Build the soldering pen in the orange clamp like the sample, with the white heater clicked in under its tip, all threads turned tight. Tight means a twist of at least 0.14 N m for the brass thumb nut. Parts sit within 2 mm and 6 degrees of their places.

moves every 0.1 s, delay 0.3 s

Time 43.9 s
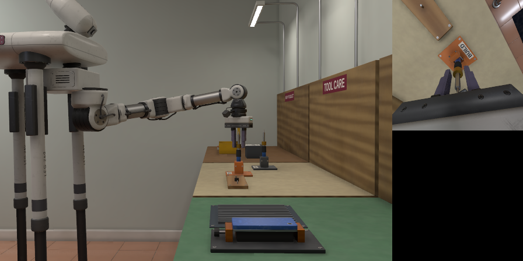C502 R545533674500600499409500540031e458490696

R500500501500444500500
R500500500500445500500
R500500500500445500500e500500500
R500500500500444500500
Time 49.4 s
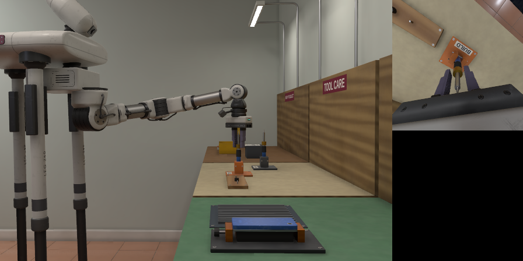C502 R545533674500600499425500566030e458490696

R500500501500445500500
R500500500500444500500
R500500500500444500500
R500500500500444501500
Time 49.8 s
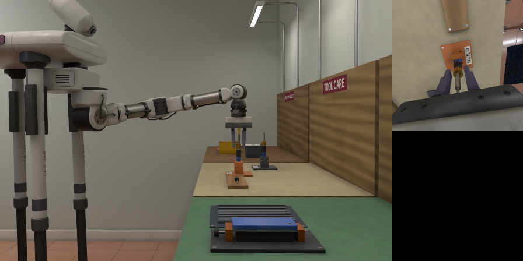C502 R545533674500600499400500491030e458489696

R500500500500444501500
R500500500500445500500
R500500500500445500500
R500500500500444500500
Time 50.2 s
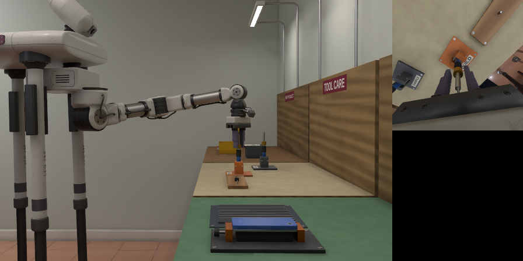C502 R545533674500600499438499422030e458488696

R500500500500444500500
R500500500501445500500
R500500500500445501500e501500499
R500500499500444501500
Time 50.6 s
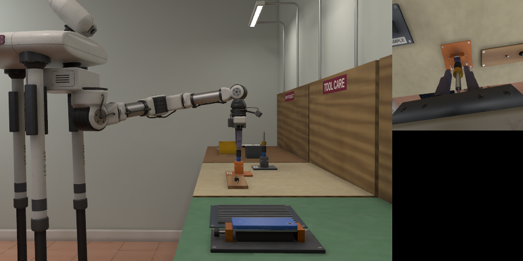C502 R545533674500600499513499401030e458487696

R500500500500444500500
R500499500501447500480
R499500500500459500500
R500501500500474500500
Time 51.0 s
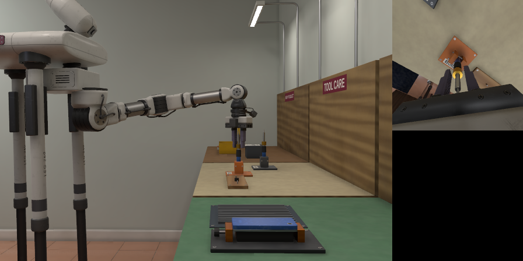C502 R545533674500600499580500441030e458486696

R500501500500487500500
hold
hold
hold
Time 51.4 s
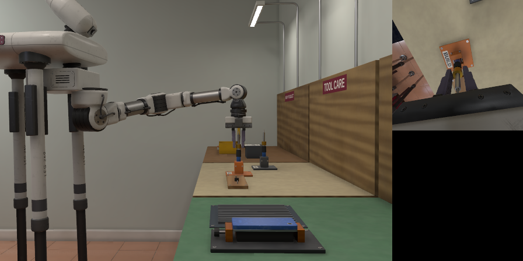C502 R545533674500600499600500496021e457485696

hold
R500500500500523500500
R500500500500546500500
R500500500500557500500
R500500500500557500500
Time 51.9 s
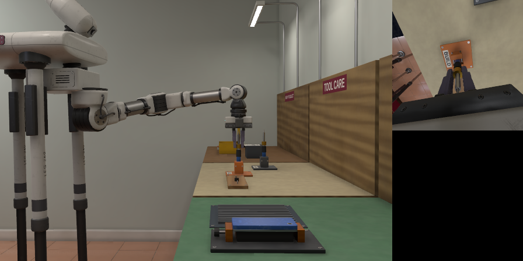C502 R545533674500600499600500500020e457485696

R500500500500557500500
R500500500499558500500
R500500500499558500500
R500500500500557500500
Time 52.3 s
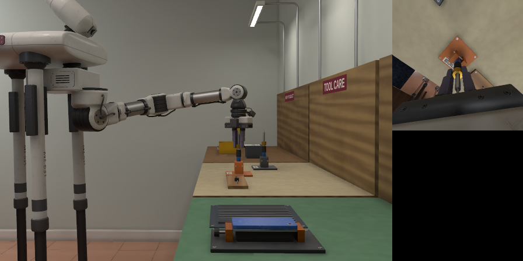C502 R545533674500600500574500433020e458486696

R500500500500557499500
R500500500499558499500e501506501
R500500500499558500500
R500500500500557500500
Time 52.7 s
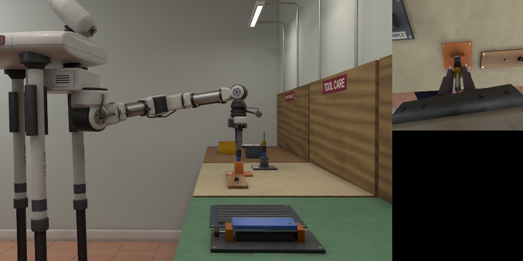C502 R545533674500600500501500400020e458487696

R500500501500557500500
R500500501500558500500
R500500501500558500500
R500500501500557500500
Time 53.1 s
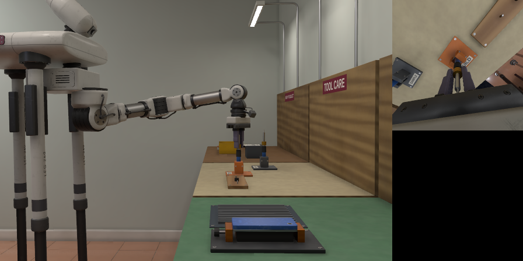C502 R545533674500600500427500432020e458488696

R500500501499557500500
R501499501499557500500
R501499501500558499500
R501499501500558499500
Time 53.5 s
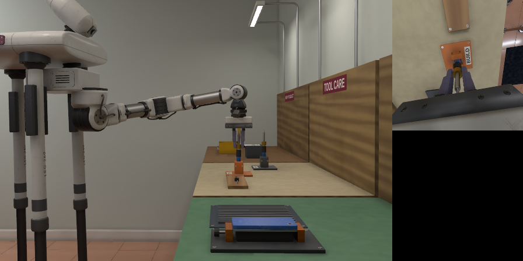C502 R545533674500600500400500508020e458489696

R501499501500557499500e501504500
R501499501500555499500
R501499501500542499500
R501499500500526499510
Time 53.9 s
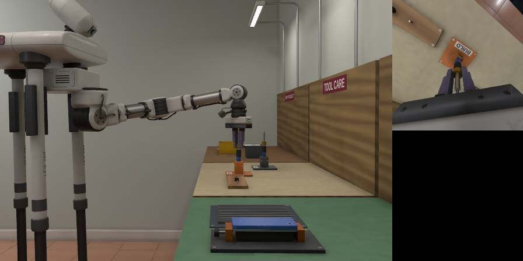C502 R545533674499600499439500579020e458490696

R501499500500505500500
R501499500500487500500
R501499501500467499500
R500500500500453499500
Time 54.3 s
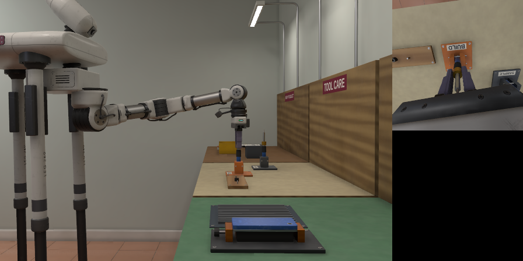C502 R545533674500600500495500600020e458491696

R500500500500446500500
R500500500500444500500
R500500500500444500500
R500500500500444500500
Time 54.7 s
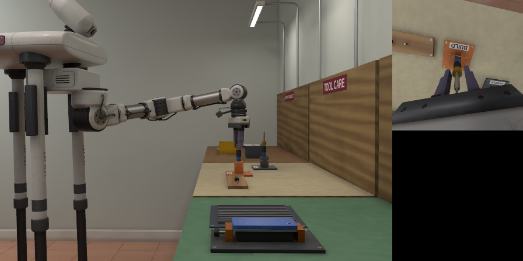C502 R545533674500600500457500590030e458490696

R500500500500445500500
R500500500500445500500e501502500
R500500500500444500500
R500500500500444500500
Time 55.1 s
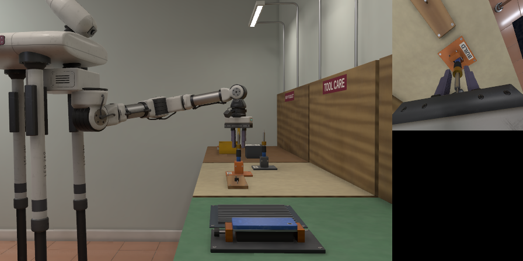C502 R545533674500600500405500531030e458489696

R500500500500445500500
R500500500500445500500
R500500500500444500500
R500500500500444500500
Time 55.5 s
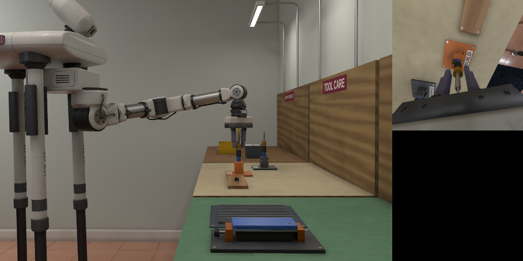C502 R545533674500600500412500453030e458489696

R500500500500444500500
R500500500500445500500
R500500500500445500500
R500500500500444500500
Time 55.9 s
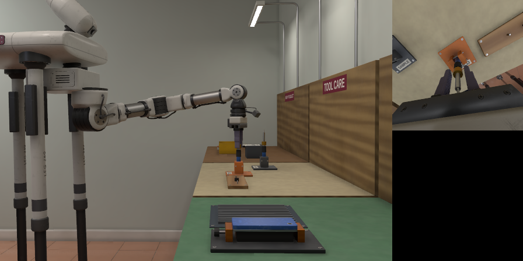C502 R545533674500600500472500404030e458488696

R500500500500444500500
R500500500500444501500
R500500500500445501500
R500500500500447500480
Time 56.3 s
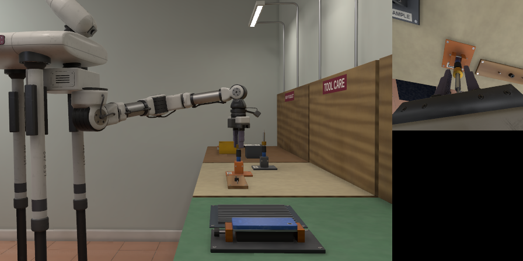C502 R545533674500600500550500413030e458486696

R500500500500459500500
R500501500500473500500e501502500
R500501499500487500500
hold
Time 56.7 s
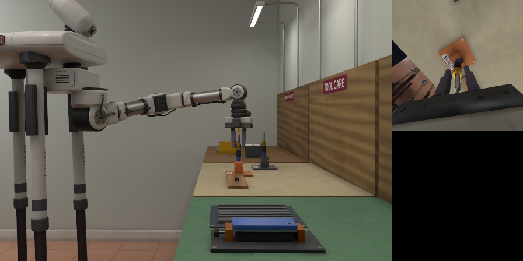C502 R545533674500600499597500475030e458485696

hold
hold
hold
R500501499500523500500
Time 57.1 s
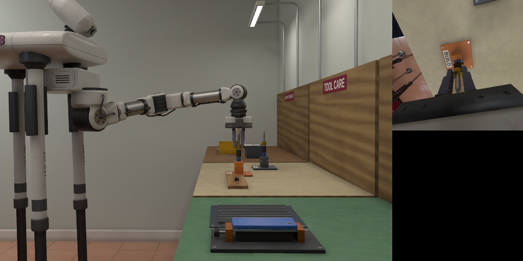C502 R545533674500600499600500499021e457485696

R500501499500546500500
R500501499500557500500
R500500499500558500500
R500500499499559500500
R500500500499559500500
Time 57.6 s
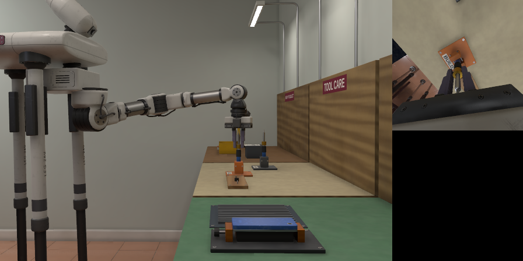C502 R545533674500600500591500460021e458486696

R500500500499558500500
R500500500499557499500
R499500500499557499500
R499500500500558500500
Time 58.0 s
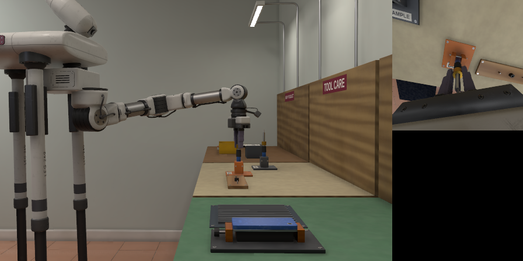C502 R545533674500600500531500405021e458487696

R499500500500558500500
R500500501500557500500
R500500501500557500500e501506500
R500500501500557500500
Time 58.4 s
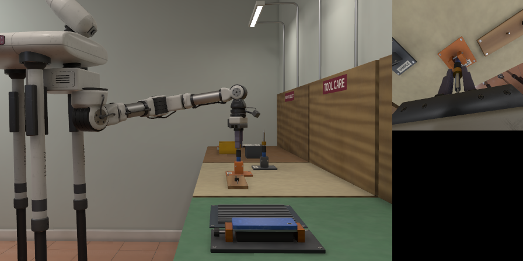C502 R545533674500600499450500413021e458488696

R500500501500557500500
R500500501500557500500
R500500501500558500500
R501500501500558500500
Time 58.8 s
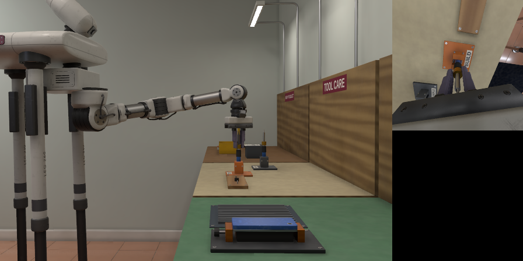C502 R545533674500600499403500477021e458489696

R501500501500557499500
R501500501500557499500
R501500501500557499500
R501500501500555500500
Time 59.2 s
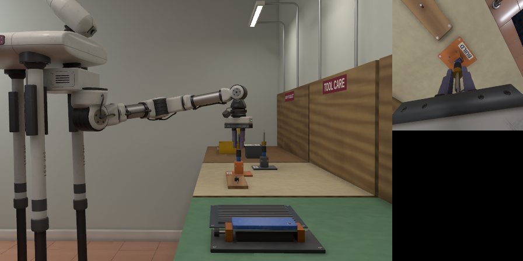C502 R545533674499600499418500557021e458490696

R501500501500542500500
R501500501500526500510
R501500501500505499500
R502500500500487499500
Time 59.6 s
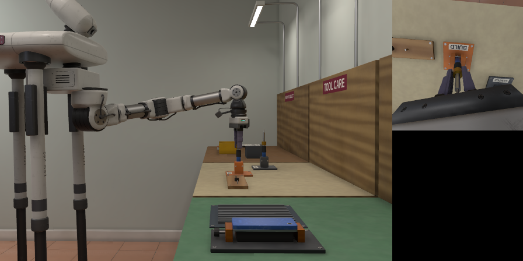C502 R545533674499600500483500598021e458490696

R501500500500467500500e500504500
R501500500500452500500
R501500500500445500500
R500499501500444500500
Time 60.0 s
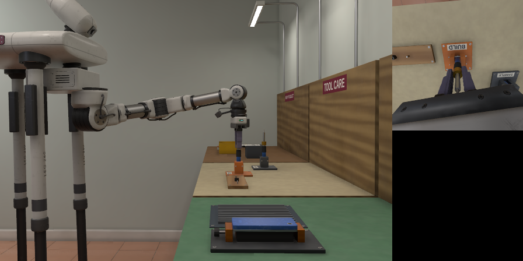C502 R545533674500600500483500599024e458490696

R500500500500445500500
R500500500500445500500
R500500500500444500500
R500500500500444500500
